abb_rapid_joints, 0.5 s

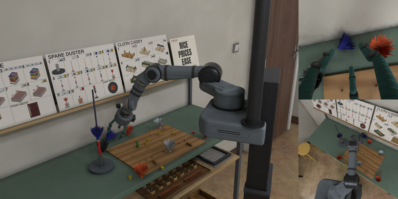R joints 44 -49 84 66 90 -20 95, 767 -141 69, 53 -24 -81, 2 -95 30, 82. Torso joints 937. Base. Camera -136 1270 888, 40 -85 -35, -91 -41 -4
MoveAbsJ [44.0,-49.2,83.8,65.7,89.7,-19.6,94.6], vmax, fine, tool0;
g_MoveTo 82.2;
Set_torso [937.1];
Set_base [0.0,0.0,0.0];

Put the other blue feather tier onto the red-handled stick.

MoveAbsJ [24.3,-30.2,88.3,57.2,106.1,-31.8,93.2], vmax, fine, tool0;
g_MoveTo 64.7;
Set_base [0.1,-0.1,0.0];
